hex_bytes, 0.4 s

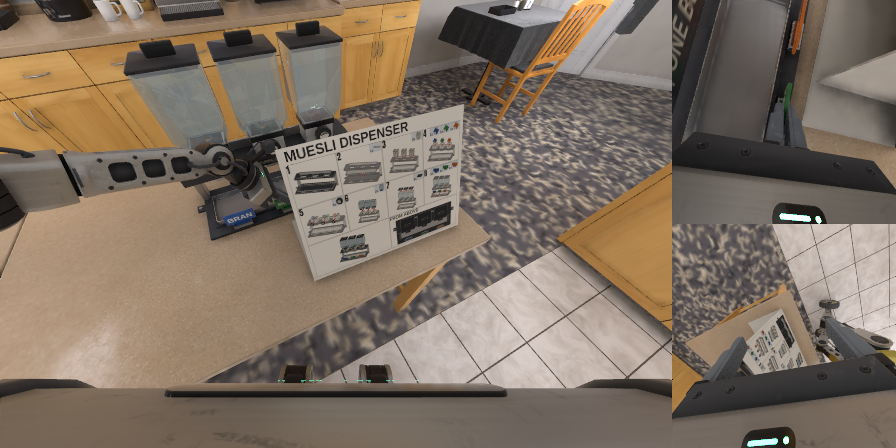R 420 89 347, 0 100 0, 21 0 -98, 110. L -133 458 414, 52 82 24, 42 0 -91, 4. Base. Head 0 54. Camera 1291, 0 81 58, 100 0 0

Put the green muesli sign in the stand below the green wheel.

80080080080080080000D7EC7FC810804806802D86800800800800800
